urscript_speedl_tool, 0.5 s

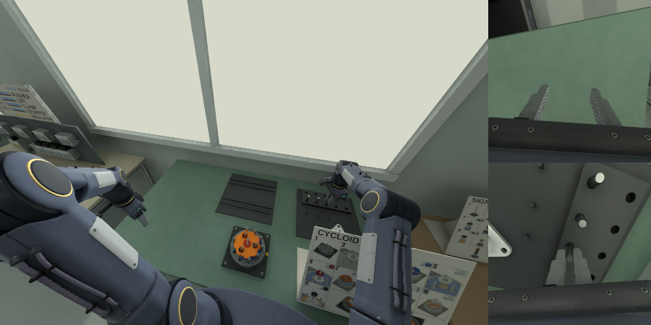R 441 699 513, 0 100 0, -14 0 99, 11. L -406 580 336, 0 100 0, -87 0 49, 60. Base. Camera 762, 0 65 76, 100 0 0

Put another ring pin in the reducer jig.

speedl(in_tool([0.038, -0.008, -0.112, 0.00, 0.00, 0.00]), a=5) # right
rq_move(255) # right
speedl(in_tool([0.000, 0.000, 0.000, 0.00, 0.00, 0.00]), a=5) # left
rq_move(117) # left
set_base([0.000, 0.000, 0.000])
